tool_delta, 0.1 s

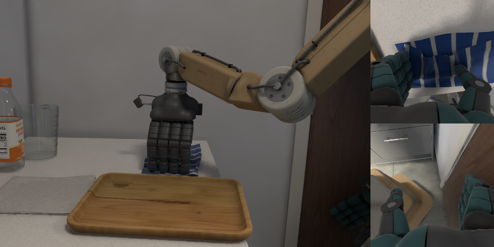R 616 624 1244, -66 75 4, 9 3 100, 156, tips 0 -96 181, 43 93 184, 14 93 184, -14 93 184, -43 93 184. L -21 309 1008, 0 100 -1, 15 1 99, 116, tips 0 74 181, 43 -69 184, 14 -69 184, -14 -69 184, -43 -69 184. Camera 1245, 1 21 98, 100 -3 0

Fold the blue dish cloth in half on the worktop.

R500500500500500500500 L500497502500500500516t500510499i500495500m500494500r500490499l500490499
